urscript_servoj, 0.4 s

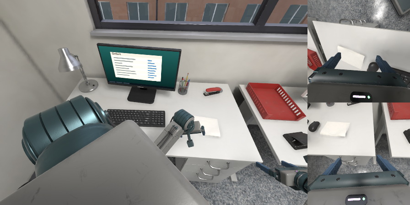R joints 16 2 94 34 -83 133, 638 -148 898, 41 52 -75, 78 -62 0, 110. L joints -2 -5 119 4 -94 45, 492 190 883, 40 -14 -91, -63 67 -38, 110. Torso joints 832. Camera 105 59 1541, 43 50 -75, 76 -65 0
servoj([0.2879, 0.0404, 1.6474, 0.5927, -1.4455, 2.3154]) # right
rq_move(0) # right
servoj([-0.0275, -0.0818, 2.0838, 0.0658, -1.6439, 0.7915]) # left
rq_move(1) # left
set_torso([0.832])

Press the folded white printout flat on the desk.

halt
